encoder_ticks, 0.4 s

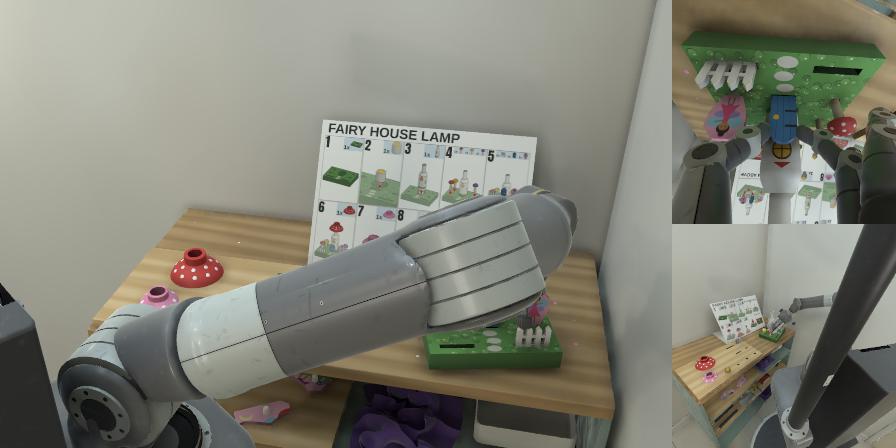R joints 60 58 67 102 -48 41 -138, 688 -12 103, 34 44 -83, -77 63 2, 29, tips 0 -28 175, 30 108 171, 0 24 178, -30 95 176. Torso joints 770. Camera -173 -591 828, 57 65 -50, 75 -66 0
2735,2713,2813,3209,1497,2515,480,29,0,-28,175,30,108,171,0,24,178,-30,95,176,770

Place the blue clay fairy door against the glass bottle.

2730,2722,2804,3210,1494,2504,483,14,0,-14,171,30,108,171,0,4,170,-30,95,176,770
